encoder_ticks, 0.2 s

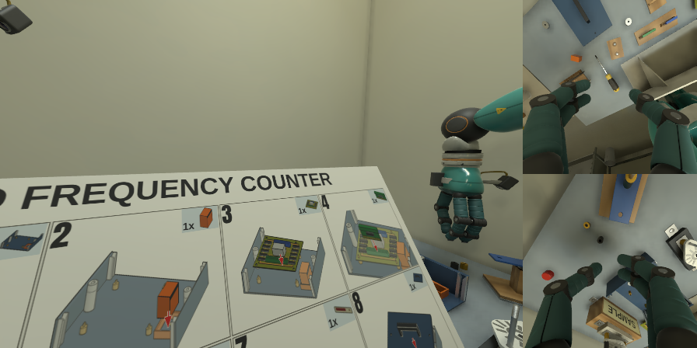R joints 74 93 -80 80 -76 74 40, 432 -554 109, 0 0 -100, -79 62 0, 21, tips 0 -20 145, 12 19 147, -12 19 147. L joints 110 72 -75 104 -67 98 -62, 422 212 317, 0 1 -100, -50 -87 -1, 55, tips 0 37 145, 12 -36 147, -12 -36 147. Torso joints 481. Base. Camera 196 -27 280, 95 -29 -11, -29 -96 0
2885,3104,1141,2959,1186,2892,2507,21,0,-20,145,12,19,147,-12,19,147,3305,2863,1193,3232,1289,3166,1344,55,0,37,145,12,-36,147,-12,-36,147,481,0,0,2048

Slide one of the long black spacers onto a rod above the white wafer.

2840,3074,1132,2879,1202,2848,2503,21,0,-19,145,12,18,147,-12,18,147,3305,2863,1193,3231,1289,3166,1344,56,0,36,145,12,-35,147,-12,-35,147,481,0,0,2048
